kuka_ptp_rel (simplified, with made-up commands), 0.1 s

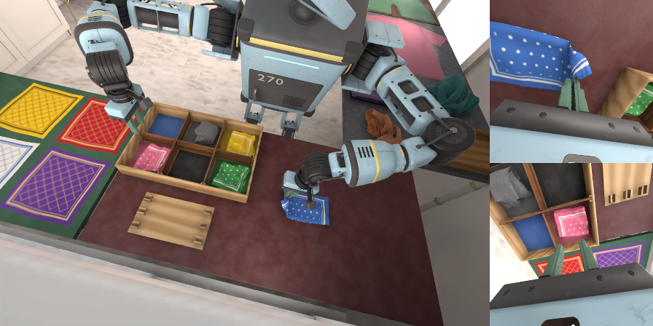R joints 148 79 -120 115 98 -92 -56, 403 -427 224, 0 0 -100, 100 0 0, 30. L joints 115 33 -113 111 86 -61 -100, 437 110 65, 1 -14 -99, 5 -99 14, 3. Torso joints 444. Base. Camera 788 -37 793, -51 -4 -86, -22 97 9

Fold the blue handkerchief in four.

L: PTP_REL {A1 0.07, A2 2.47, A3 0.71, A4 0.74, A5 1.15, A6 0.90, A7 -2.26}
L: GRIP(3.6)
